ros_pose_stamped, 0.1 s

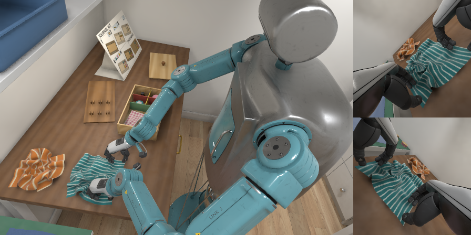R 491 18 29, 0 0 -100, 99 17 0, 30, tips 15 24 125, 21 69 126, 4 69 125. L 492 183 30, 0 0 -100, -100 5 0, 30, tips 15 -24 124, 21 -69 125, 4 -69 125. Base. Camera 286 539 853, -1 -72 -70, -98 -13 14
right_pose: {position: {x: 0.4915, y: 0.0180, z: 0.0294}, orientation: {x: -0.644, y: -0.765, z: 0.000, w: 0.001}}
right_gripper: {position: 0.0302}
right_thumb: {thumb_x: 0.0148, thumb_y: 0.0242, thumb_z: 0.1246}
right_index: {index_x: 0.0209, index_y: 0.0693, index_z: 0.1257}
right_middle: {middle_x: 0.0042, middle_y: 0.0694, middle_z: 0.1249}
left_pose: {position: {x: 0.4923, y: 0.1829, z: 0.0301}, orientation: {x: 0.688, y: -0.726, z: 0.000, w: 0.003}}
left_gripper: {position: 0.0298}
left_thumb: {thumb_x: 0.0151, thumb_y: -0.0241, thumb_z: 0.1239}
left_index: {index_x: 0.0208, index_y: -0.0690, index_z: 0.1253}
left_middle: {middle_x: 0.0041, middle_y: -0.0689, middle_z: 0.1253}
base: {forward: 0.0000, left: 0.0000, turn_left: 0.000}

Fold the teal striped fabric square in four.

right_pose: {position: {x: 0.4915, y: 0.0180, z: 0.0238}, orientation: {x: -0.644, y: -0.765, z: 0.000, w: 0.001}}
right_gripper: {position: 0.0305}
right_thumb: {thumb_x: 0.0150, thumb_y: 0.0247, thumb_z: 0.1246}
right_index: {index_x: 0.0209, index_y: 0.0695, index_z: 0.1256}
left_pose: {position: {x: 0.4924, y: 0.1830, z: 0.0245}, orientation: {x: 0.688, y: -0.726, z: 0.000, w: 0.001}}
left_gripper: {position: 0.0296}
left_thumb: {thumb_x: 0.0152, thumb_y: -0.0240, thumb_z: 0.1239}
left_index: {index_x: 0.0208, index_y: -0.0691, index_z: 0.1252}
left_middle: {middle_x: 0.0041, middle_y: -0.0691, middle_z: 0.1253}
base: {forward: 0.0000, left: -0.0002, turn_left: 0.000}
